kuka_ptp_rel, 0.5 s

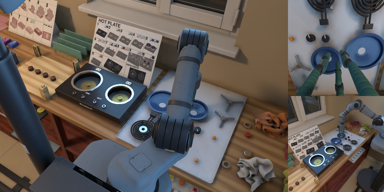R joints 19 -33 54 88 -12 44 -37, 621 51 71, 0 0 -100, -64 77 0, 39. Torso joints 831. Base. Camera -227 -198 982, 62 35 -70, 50 -87 1

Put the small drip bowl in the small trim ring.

PTP_REL {A1 -0.08, A2 0.38, A3 2.44, A4 -1.06, A5 1.09, A6 -1.31, A7 -0.52}
